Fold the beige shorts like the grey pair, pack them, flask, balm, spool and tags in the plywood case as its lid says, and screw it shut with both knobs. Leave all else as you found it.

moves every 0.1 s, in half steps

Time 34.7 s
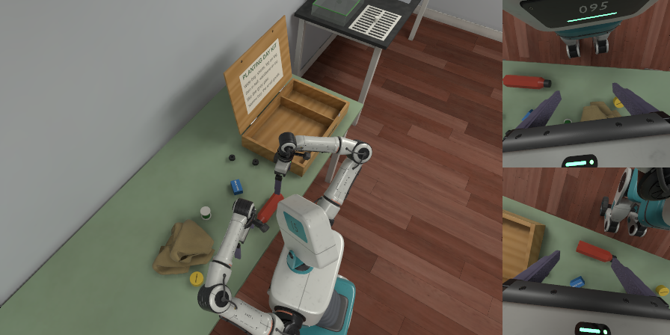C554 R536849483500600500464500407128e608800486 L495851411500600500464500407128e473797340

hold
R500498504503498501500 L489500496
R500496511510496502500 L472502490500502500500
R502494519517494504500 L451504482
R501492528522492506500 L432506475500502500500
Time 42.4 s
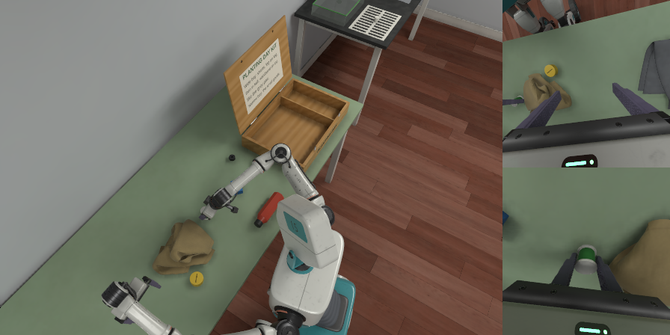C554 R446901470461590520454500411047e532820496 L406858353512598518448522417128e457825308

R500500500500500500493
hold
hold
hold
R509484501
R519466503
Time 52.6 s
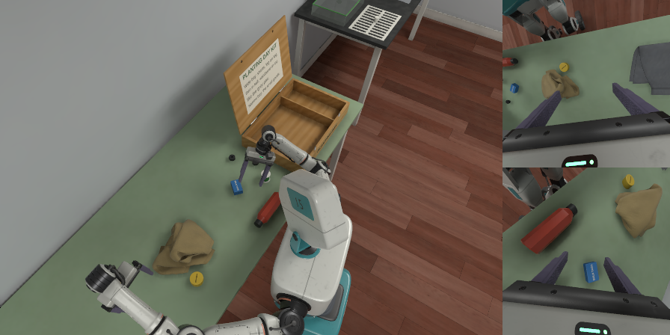C554 R497876493471586458405469503090e576858500 L406823353511598518448521417128e457790308

R399512376468482503500
R401500366471478504500e405518476
R407490359475476502500e404506474
R417482357480474500500e400496471
R426478353485472500500e400486469
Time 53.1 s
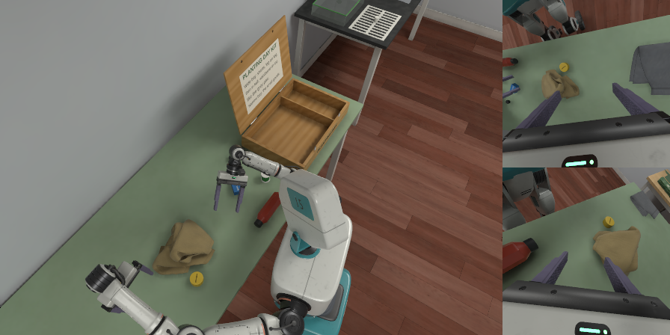C554 R471875456483572433405469490090e549861493 L406823353511598518448521417128e457790308

R437476353491474499500e403478467
R452476357497474497500e406468464
R463478363503474497500e410458462
R473482370507476497500e415450460
R482488382512478497500e423446457
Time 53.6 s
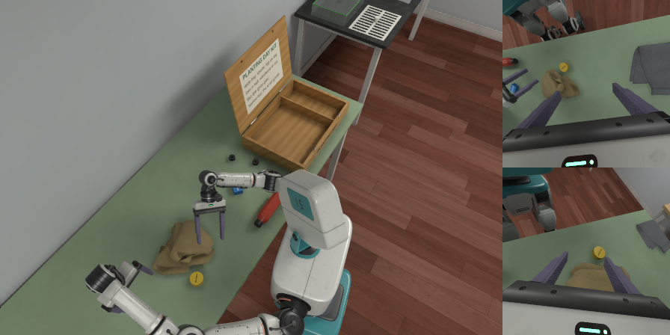C554 R458870417504572431409474467090e522851482 L406823353512598518448522417128e457790308

R487494394514480498500e429440456
R491500408519482498500e435436456
R495506422523486499500e444434455
R494510435525488502500e452434455
R494512450526490504500e462436457
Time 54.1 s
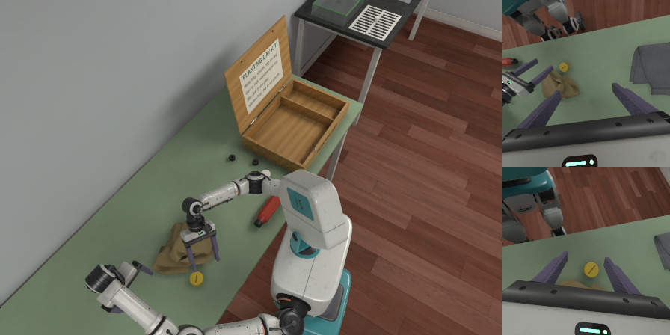C554 R456871393516585449416485448090e504833469 L406823353512598518448522417128e457790308

R491516465528494505500e468438455
R488516477528496505500e475440456
R486514487527498508500e477442457
R482512494525500509500e483446461
R479510502525500509500e489452464
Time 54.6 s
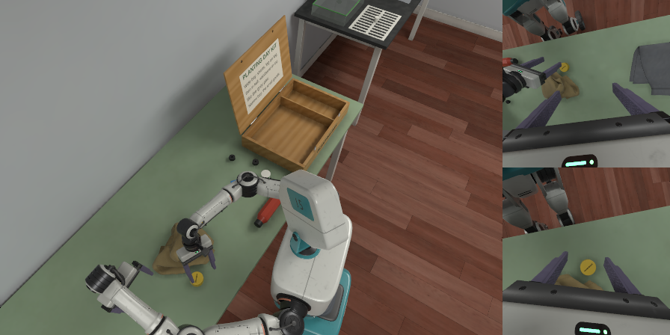C554 R453875387513596475419495442090e497816456 L406823353512598518448522417128e457790308

R478508505524502509500e494456466
R480506509522502510500e496458471
R479502511519502509500e496468471
R481498511515502509500e499468478
R485500511512502508500e499476483
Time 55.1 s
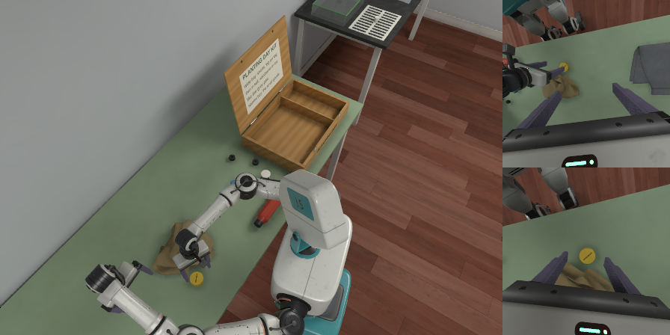C554 R447876389504600494418499443090e496806448 L406823353512598518448522417128e457790308

R487498510511502506500e500482485
R490498507509500505500e498490486
R493498505e499494494
hold
hold
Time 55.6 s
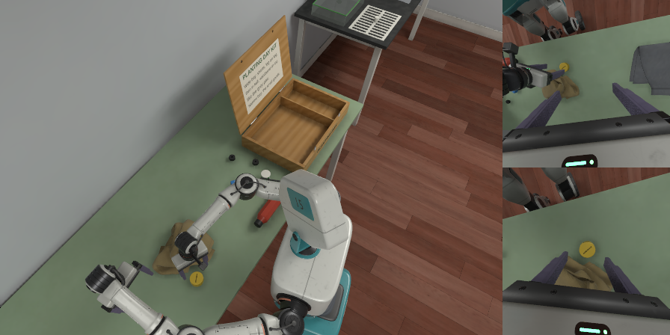C554 R444876391500600500418500443090e496803445 L406823353512598518448522417128e457790308

hold
R499514498
R499530498500502500497
R500546500
R500558500
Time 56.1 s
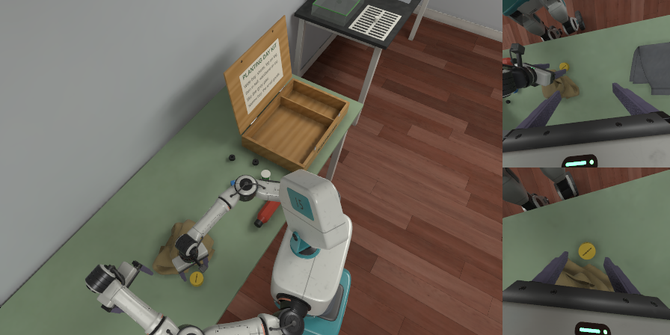C554 R444882391500600500417500444087e496806445 L406823353512598518448522417128e457790308

R500562500
R500562500501500502496
R500562500
R500560500
R500548500
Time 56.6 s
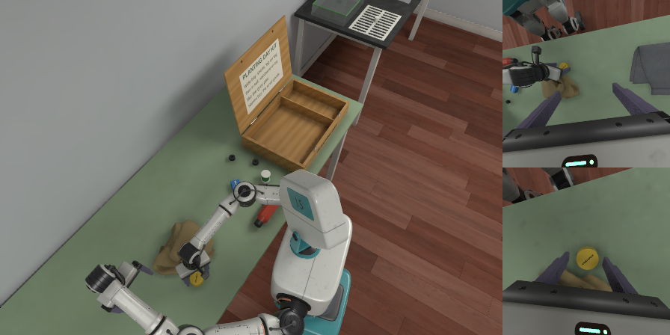C554 R444899391500600500417500444083e495815444 L406823353512598518448522417128e457790308

R500534500
R500516500
R500504500
R500500500
hold
R500500500500500500493
hold
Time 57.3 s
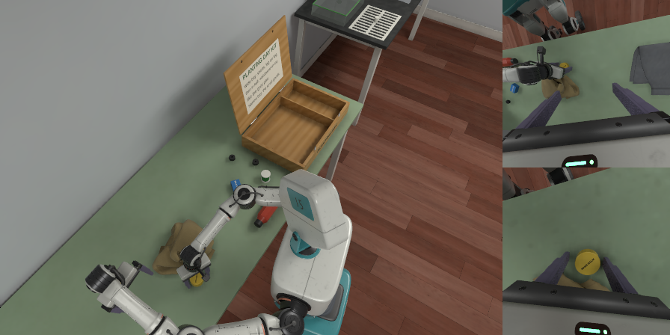C554 R444904391500600500417500444083e495818443 L406823353512598518448522417128e457790308

hold
R500500500500500500493
hold
R500500500500500500493
hold
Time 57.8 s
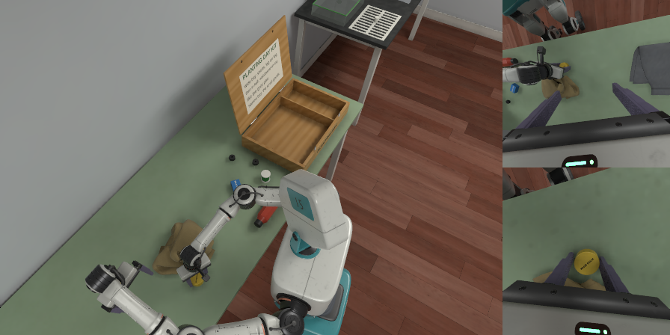C554 R444904391499600500417500444062e495818443 L406823353512598518448522417128e457790308

R500500500500500500493
hold
R500500500500500500493
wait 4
R507480501
R518460506
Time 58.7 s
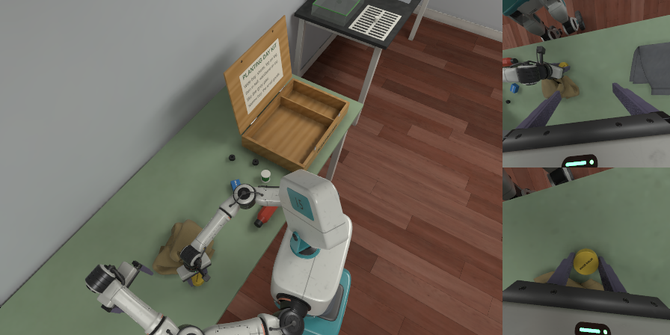C554 R445903391500600500417500444057e495817444 L406823353512598518448522417128e457790308

R528444514499500498500
R538438523
R545446535
R552460545
R557476556
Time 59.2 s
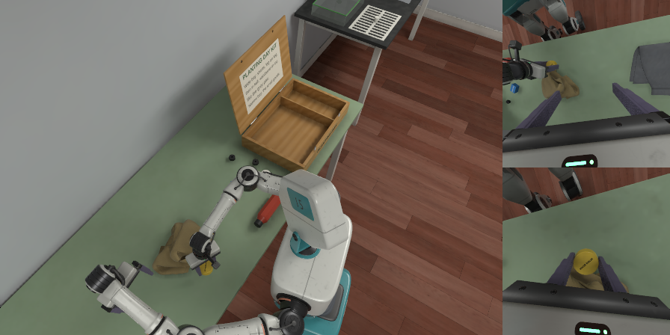C554 R456888399499600500417499444057e499806459 L406823353512598518448522417128e457790308

R561486565e533476577
R560492570e541476580
R561494572
R559494572
R555496577
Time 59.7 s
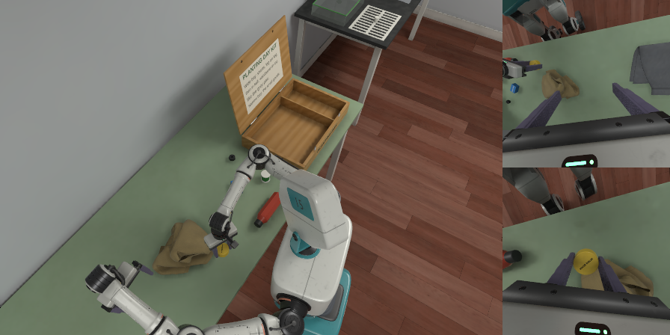C554 R473885418499600500417499444057e510801481 L406823353512598518448522417128e457790308

R549498579499498498500
R544502581499496498500
R541504585502496499500
R537504586502496499500
R535504587502496499500e573500549
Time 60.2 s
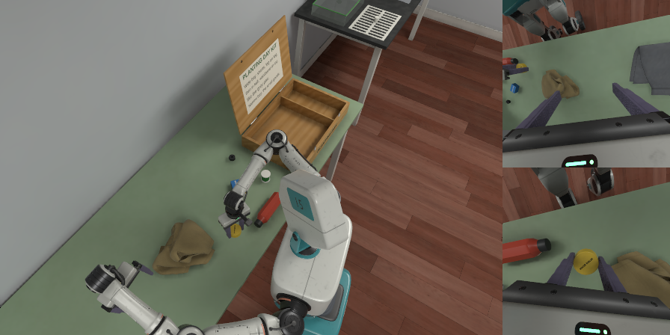C554 R485885441499600499419499441057e529802500 L406823353512598518448522417128e457790308

R535506587501496497500e575500544
R534504585
R534504585502496499500
R535504587
R535504587502496499500
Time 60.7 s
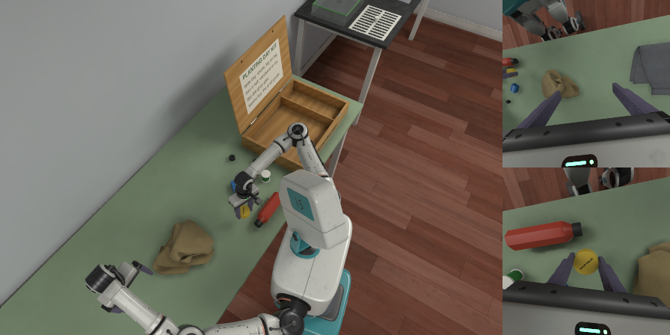C554 R494887465500600500421500439057e552804511 L406823353512598518448522417128e457790308

R534506585
R534508583500498500500
R533516577500496500500
R528528571502496499500
R523546558e530510500
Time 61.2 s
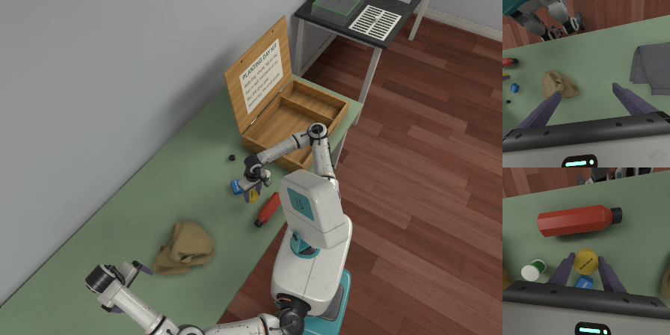C554 R504891487500600499423499436057e572809514 L406823353512598518448522417128e457790308

R517558545
R511554530
R508544518
R503524507
hold
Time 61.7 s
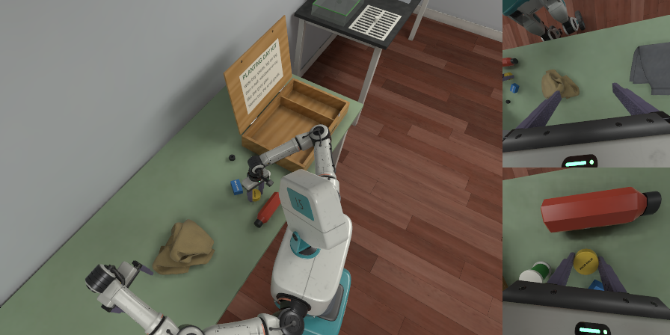C554 R507903495500600500423500436057e575812514 L406823353512598518448522417128e457790308

hold
hold
R500500500500500500525
hold
hold
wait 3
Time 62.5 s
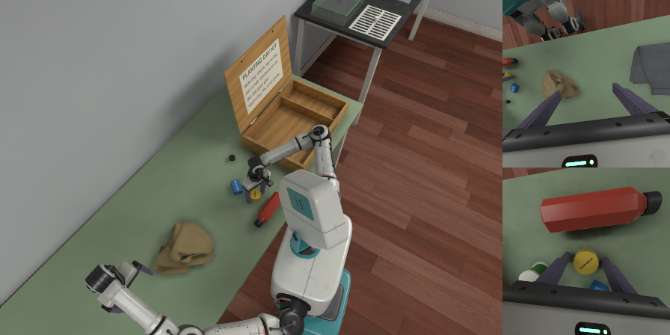C554 R507904495500600500423500436082e575812514 L406823353512598518448522417128e457790308

hold
hold
R500480500
R498460501
R495442498
R492430497
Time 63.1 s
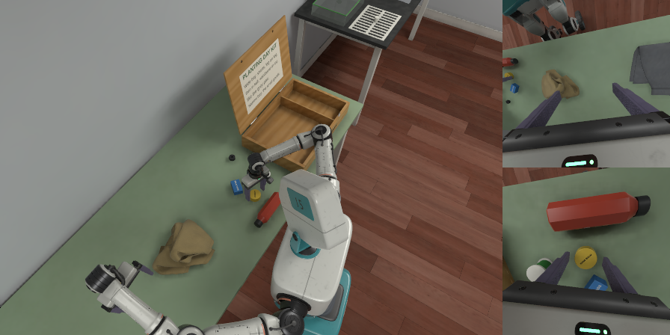C554 R506895495500600500423500436082e577811514 L406823353512598518448522417128e457790308

R484434494500508500500
R474446490500520500500
R463458485500528500500
R455468482499532503500e460476498
R451472482499532503500
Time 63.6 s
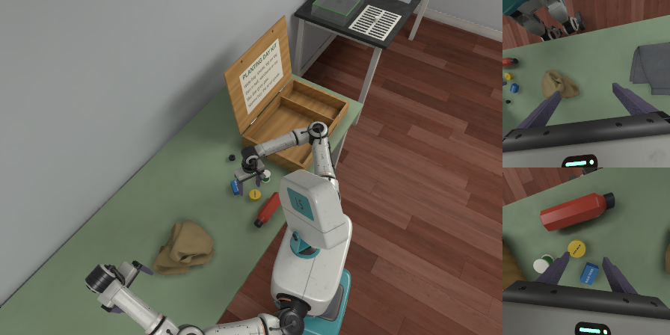C554 R498881491499600500412499452082e570806514 L406823353512598518448522417128e457790308

R450474480501532502500
R450476480501534502500
R450474480499534503500
R450474480499532503500
R450474480499532503500
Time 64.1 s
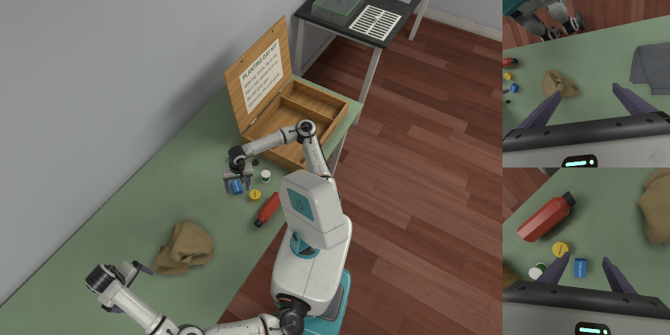C554 R485875486498600500402498479082e556801511 L406823353512598518448522417128e457790308

R450474480499534503500
R452476479501534502500
R452476479502532504500
R452478479500532504500
R453482477499532503500
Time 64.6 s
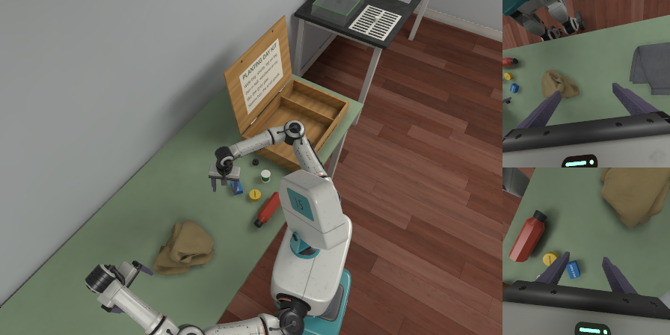C554 R472868481496600502401496511082e543797506 L406823353512598518448522417128e457790308

R456488473497532503500
R456494469497534503500
R456496469497534503500e461486475
R457496466497532503500
R457496466495532504500
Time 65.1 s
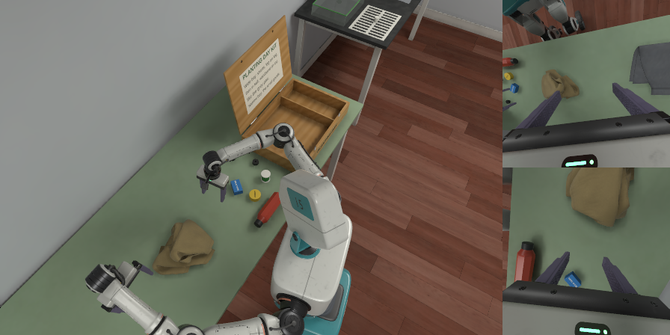C554 R459865473494600501410494543082e532793499 L406823353512598518448522417128e457790308

R458498468495532504500
R458498468497532503500
R457498466497532503500
R457498466498532505500
R458498468498534505500
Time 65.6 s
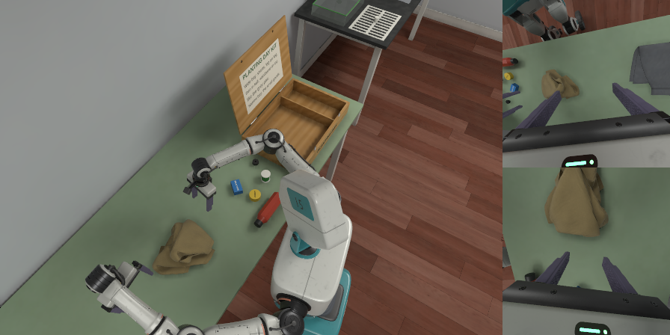C554 R447864463491600500428494569082e521793491 L406823353512598518448522417128e457790308

R458498468495534504500
R459498465495532504500
R457498466497532503500
R458496468497532503500
R458496468497532503500
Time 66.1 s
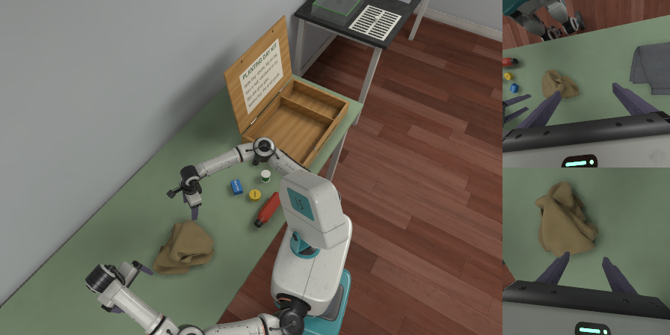C554 R434864453488599500457495590082e512793481 L406823353512598518448522417128e457790308

R458498468497532503500
R458498468497532503500
R467498475498526505500
R477498482498518505500
R488498492499510503500
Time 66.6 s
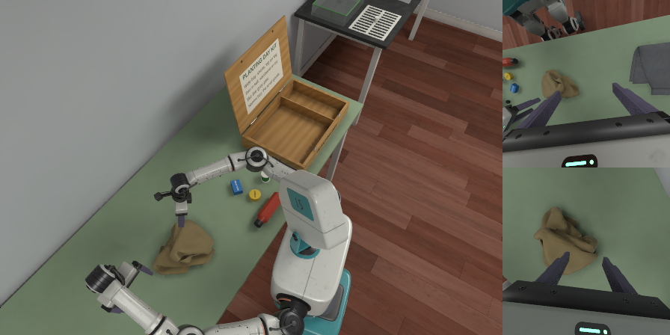C554 R425863446485599501481496598082e505795471 L406823353512598518448522417128e457790308

hold
hold
R500500500
B501500500
B510500500
B525500500
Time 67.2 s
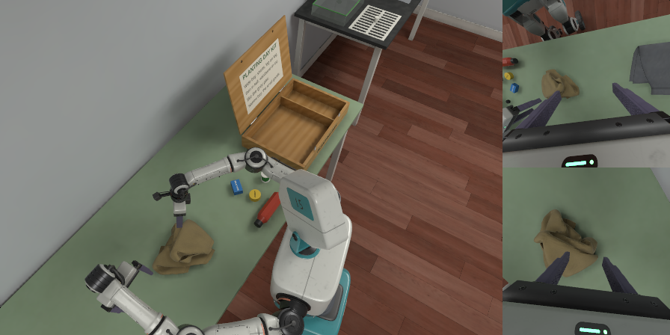C554 R423862445484599501484496599082e504795471 L405822354511598518448522417128e455790308

B537500500
B539500500
B530500500
B514500500
hold
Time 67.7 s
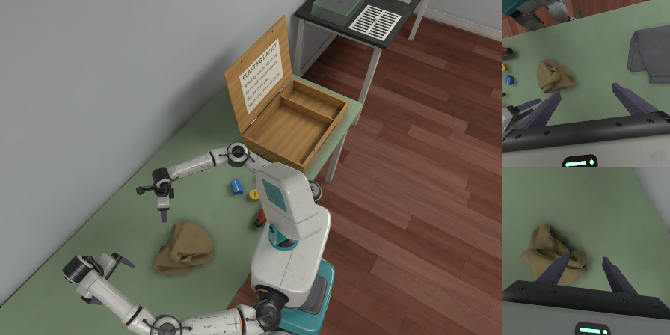C554 R407863452485599501484496599082e488795477 L388823360512598518448522417128e440790314

hold
hold
hold
hold
hold
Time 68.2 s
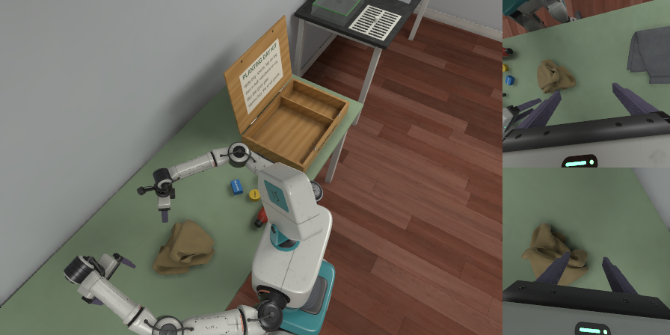C554 R408863451485599501483496599082e489795476 L389823360512598518448522417128e440790314

R495508489500506500500
R487518475498512501500
R482528462498520501500
R479534452498526501500
R478536449497528503500
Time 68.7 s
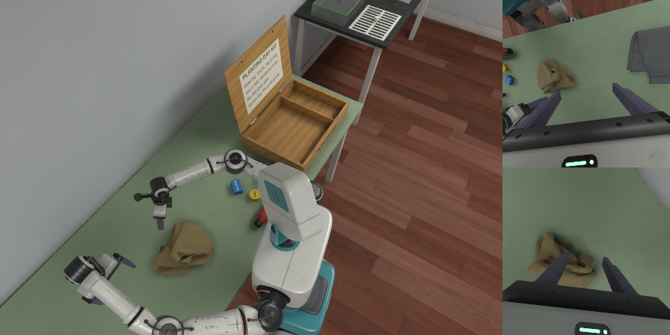C554 R404869443485599502498498600082e485798469 L389823360512598518448522417128e440790314

R476538449497526503495
R478542453497522503500
R480546454498518501493
R483550460498510501500
R484554463501502502493
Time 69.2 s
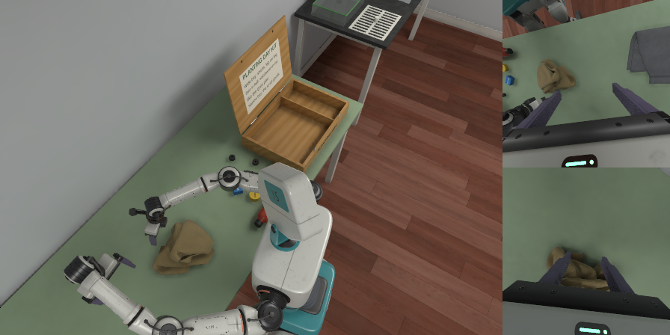C554 R399881430484599503517500599075e480807455 L389823360512598518448522417128e440790314

R486544473501500502500
R491532480501500502493
R496516491
R499504498500500500494
hold
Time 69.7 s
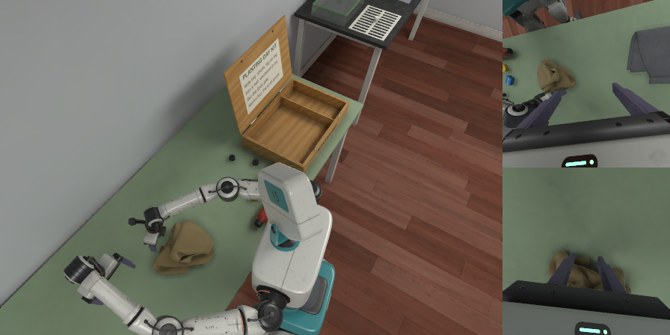C554 R397888426483599503517500599055e479812448 L389823360512598518448522417128e440790314

hold
R502508499500504500500
R502516499500508500500
R505526496500514500500
R507532495498518501500
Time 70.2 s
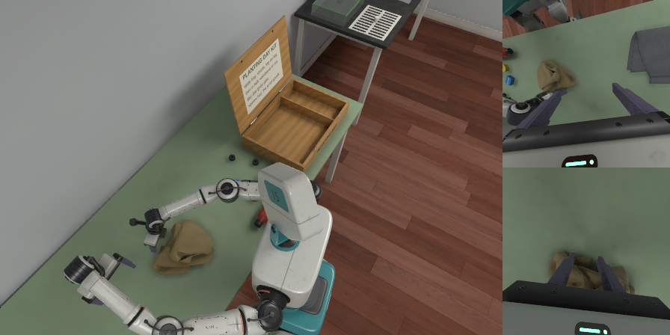C554 R398892426484599504523500597055e479814447 L389823360512598518448522417128e440790314

R507534495498518501500
R508532499500518500500
R511532495500512500500
R510530493500506500500
R509526496
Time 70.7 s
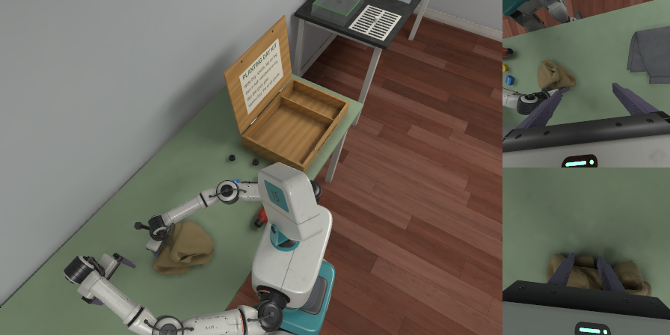C554 R400900424484599506536500593055e479818448 L389823360512598518448522417128e440790314

R508518494
R506510498
hold
hold
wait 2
R498504501
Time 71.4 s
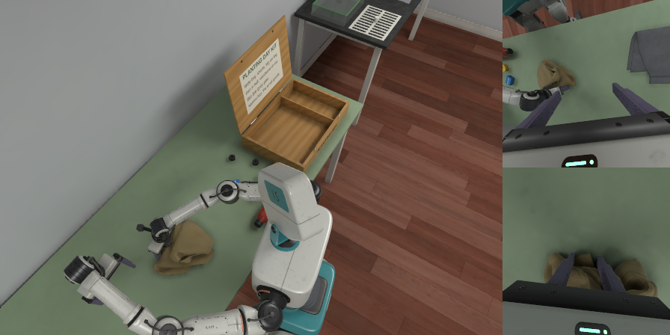C554 R401903424484599505536501593055e479818449 L389823360512598518448522417128e440790314

hold
R500504500
R500506500
hold
hold
R501506502
R501508502502500499490
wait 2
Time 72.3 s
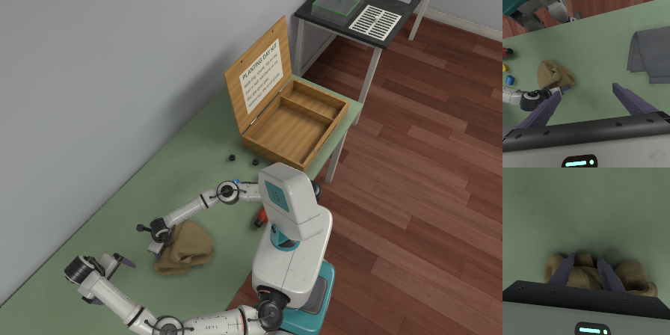C554 R401903424484599505536501593055e479819448 L390823360512598518448522417128e440790314

hold
R501506502
hold
R501508502502500499490
hold
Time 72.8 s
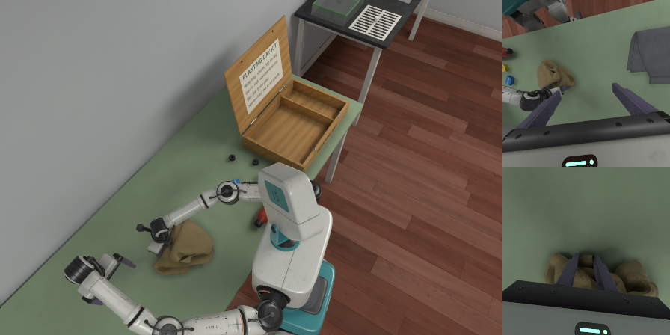C554 R401903423484599505536501593036e479819448 L390823360512598518448522417128e440790314

hold
hold
R502508504502500499490
hold
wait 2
R502506504502500499490
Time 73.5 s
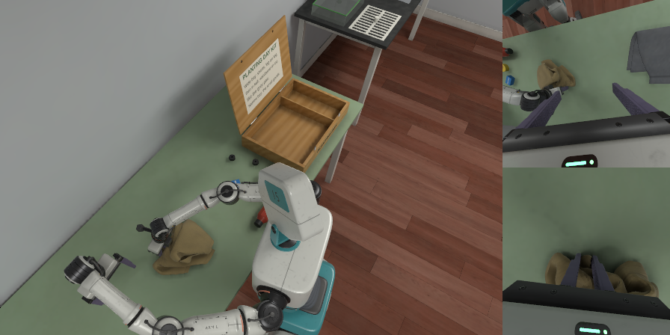C554 R401903423484599505536501593027e479819448 L390823360512598518448522417128e440790314

hold
hold
R501508502
R501508502500500500491
hold
hold
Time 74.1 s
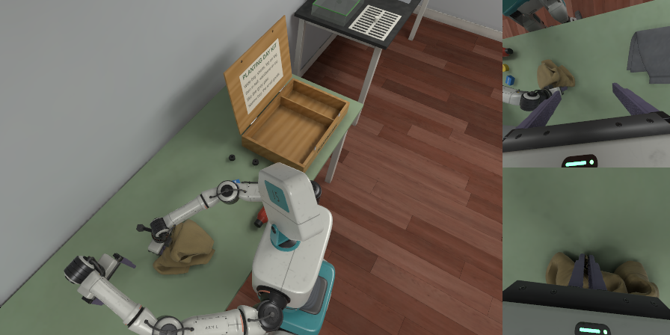C554 R401903423484599505536501593010e479819449 L390823360512598518448522417128e440790314

hold
R502508504502500499495
R502508504502500499495
hold
R501508502
hold
R501508502502500499490
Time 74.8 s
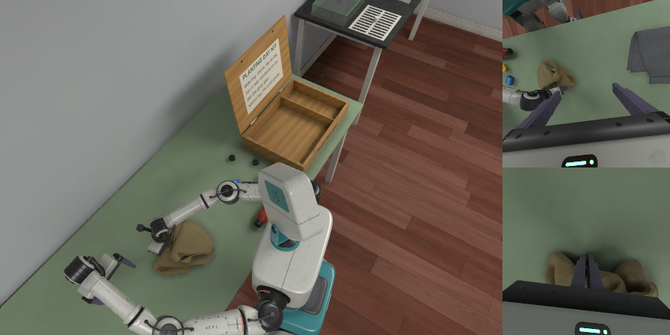C554 R401903423484599505536501593005e479819448 L390823360512598518448522417128e440790314

hold
hold
hold
hold
R499492503501498502500
R496472506502496504500
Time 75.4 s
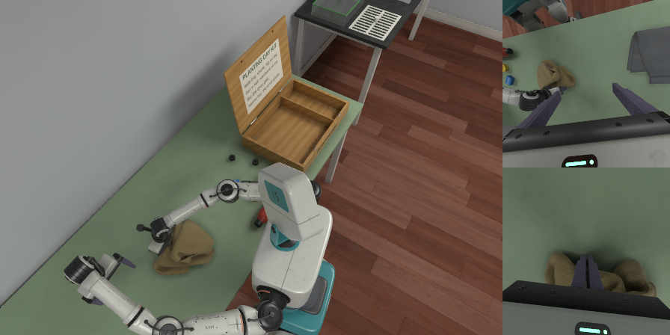C554 R401902424483598506535500594004e479818449 L389823360512598518448522417128e440790314

R492448508503492507500
R492428506505490511500
R492420508505490511500
R493420509503492512500
R498422510503492512500
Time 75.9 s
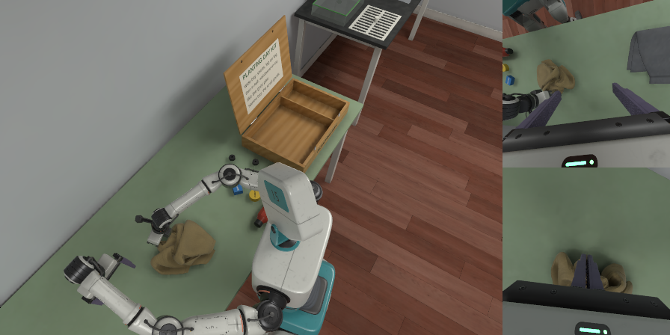C554 R399882426471596508527500596003e481804458 L389823360512598518448522417128e440790314

R502424510504492514500
R506424513504494515500
R508424514503494516500
R509424511503494516500
R509422511503494516500
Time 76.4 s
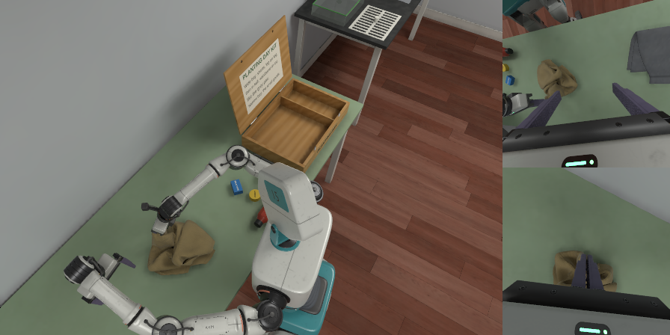C554 R401860429456589509521501598003e487789469 L389823360512598518448522417128e440790314

R508422514504494515500
R510424513504494515500
R510422513503496518500e536454524
R509422511503494518500e538456523
R510422513503494516500e536462524
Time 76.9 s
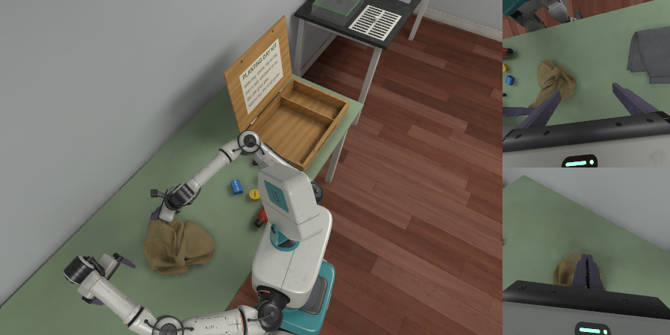C554 R403841433442581509516500599003e497776477 L389823360512598518448522417128e440790314

R510422513503494516500
R508422509503494516500
R506422508504496515500
R502420506504498514500
R502420504502498514500
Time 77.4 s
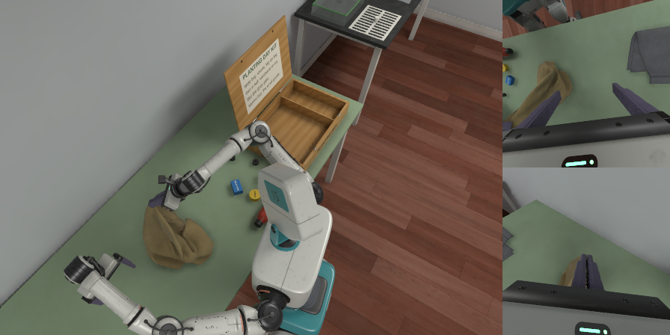C554 R405816435430571508511500599003e506769482 L389823360512598518448522417128e440790314

R502420504501498513500
R503418501501498513500
R501418502502498514500e524474496
R501420502502498514500
R501420502501498513500
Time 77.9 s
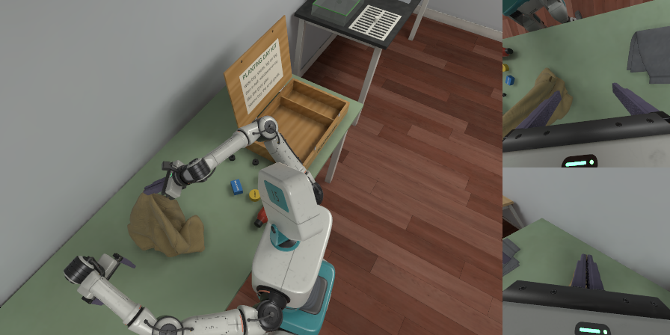C554 R405794436421561508509500600003e513762482 L389823360512598518448522417128e440790314

R501418502501500513500
R503418501502498514500
R503420501502498514500
R503418501500498515500
R503418501502498514500
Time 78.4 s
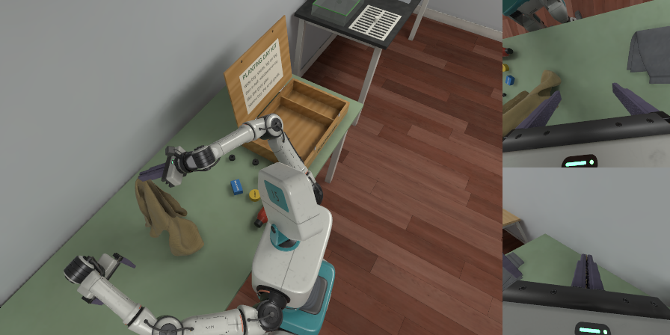C554 R406774436415552507508500600003e517758481 L389823360512598518448522417128e440790314

R503416501502498514500e517480488
R502422499501498513500
R500436500500500511500
R501454502501500508500
R500476500501500506500
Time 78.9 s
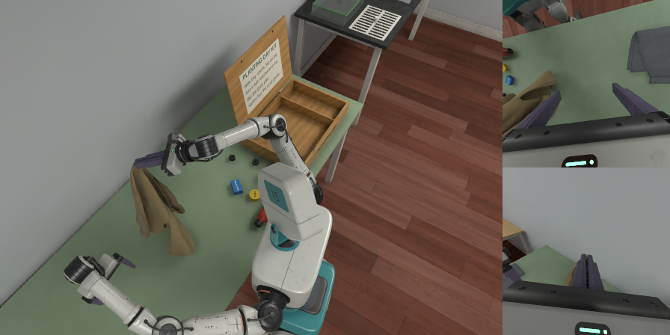C554 R406755437410543507507500600003e520755478 L389823360512598518448522417128e440790314

R500492500
hold
hold
hold
hold
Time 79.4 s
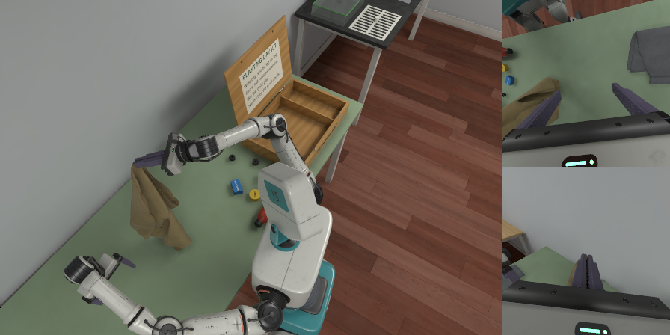C554 R406754437409541507507500600003e520755478 L389823360512598518448522417128e440790314

hold
hold
hold
hold
hold
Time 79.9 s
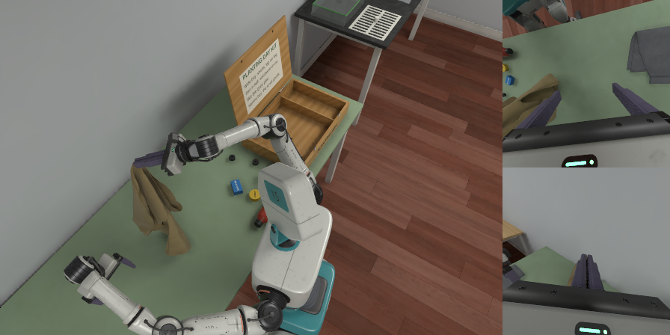C554 R406754437409541507507500600003e520755478 L389823360512598518448522417128e440790314

hold
hold
hold
hold
hold
